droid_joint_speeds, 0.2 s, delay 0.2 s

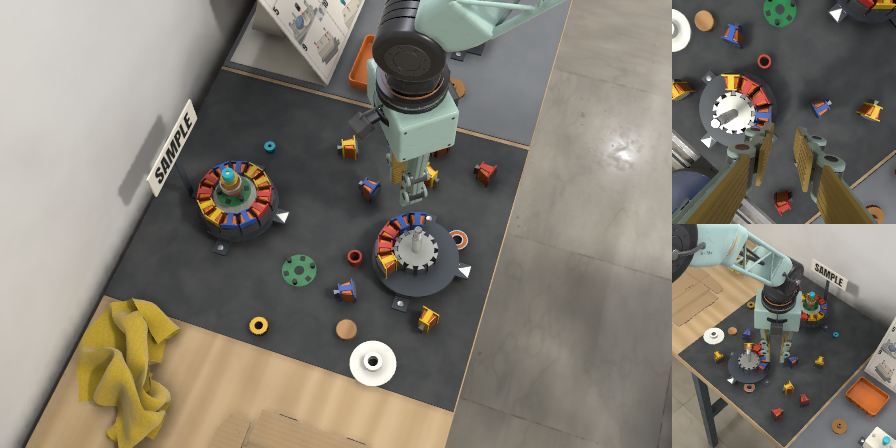R joints -5 47 92 1 41 -33, 871 81 113, 0 1 -100, 62 -78 -1, 30. Torso joints 165. Camera 731 649 1131, 19 -41 -89, -94 -33 -5

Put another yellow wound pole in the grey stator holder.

[0.11, 0.16, -0.39, 0.03, 0.24, -1.58, 0.83, 0.000]
